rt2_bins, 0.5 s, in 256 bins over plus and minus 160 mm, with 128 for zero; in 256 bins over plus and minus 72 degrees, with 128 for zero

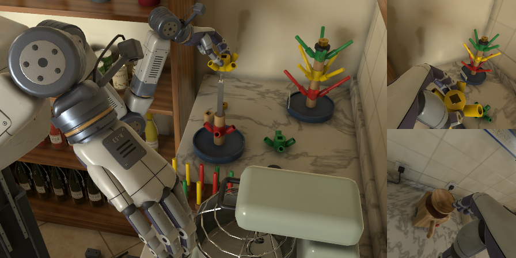R 619 -87 555, 0 0 -100, 100 0 0, 96, tips 15 -12 123, 21 106 124, 4 106 125, -13 107 122, -28 104 102. L 284 623 342, 61 19 -77, 29 -96 -1, 33, tips 15 -21 124, 24 -69 126, 6 -69 125, -10 -42 56, -22 -42 51. Base. Camera 859 -326 969, -45 63 -63, 82 58 -1

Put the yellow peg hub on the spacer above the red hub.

0 128 128 128 128 128 128 0 128 128 128 128 128 128 128 128 128 128 128 128 128 128 128 129 120 127 128 128 128 206 128 128 128 128 128 128 128 128 128 128 128 128 128 128 128 128 128 128
